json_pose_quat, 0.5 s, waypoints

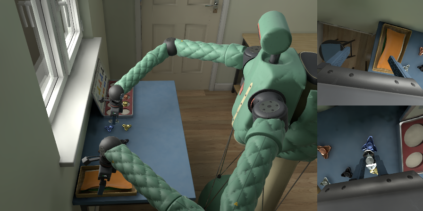R 849 -49 76, 14 3 -99, 19 -98 0, 30. L 748 475 212, 26 5 -97, 20 -98 0, 110. Base. Camera 427 1175 1217, 10 -77 -63, -99 -14 2
{"right": {"position": [0.849, -0.049, 0.076], "rotation": [0.007, -0.993, -0.093, -0.070], "gripper": 0.030}, "left": {"position": [0.748, 0.475, 0.212], "rotation": [0.012, -0.986, -0.098, -0.132], "gripper": 0.110}, "base": [0.000, 0.000, 0.000]}

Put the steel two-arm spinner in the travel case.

{"right": {"position": [0.826, -0.108, 0.076], "rotation": [-0.014, -0.976, 0.206, -0.065], "gripper": 0.020}}
